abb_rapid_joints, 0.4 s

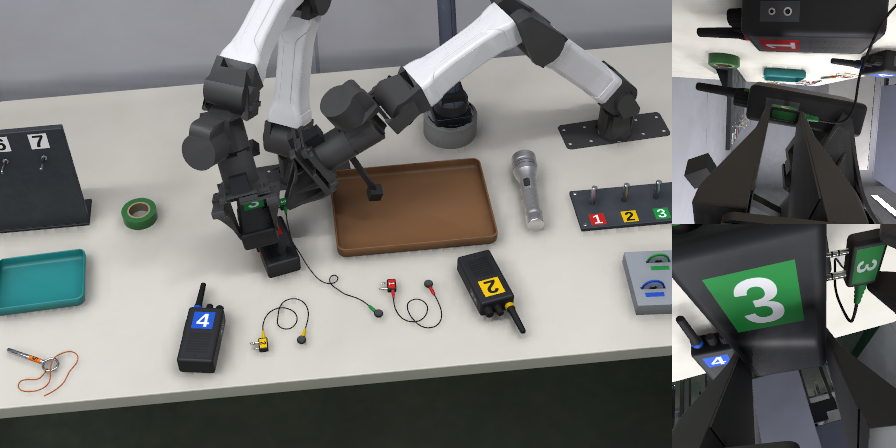R joints -33 -21 128 51 68 -27, 279 -386 99, 50 13 -86, -1 99 15, 58. L joints 73 44 67 8 77 -16, 225 -322 100, 3 -87 -49, 99 -3 12, 22. Camera 1565 -390 1406, -70 7 -72, 15 99 -5
T_ROB_R: MoveAbsJ [-32.7,-20.9,128.2,50.7,67.7,-26.6], vmax, fine, tool0;
T_ROB_R: g_MoveTo 57.6;
T_ROB_L: MoveAbsJ [72.7,44.4,67.5,8.2,76.7,-15.8], vmax, fine, tool0;
T_ROB_L: g_MoveTo 22.2;

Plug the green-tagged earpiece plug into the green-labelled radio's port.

T_ROB_R: MoveAbsJ [-32.7,-20.6,128.0,50.4,67.8,-26.7], vmax, fine, tool0;
T_ROB_R: g_MoveTo 47.5;
T_ROB_L: MoveAbsJ [73.0,46.2,64.5,9.2,77.8,-14.6], vmax, fine, tool0;
T_ROB_L: g_MoveTo 12.2;
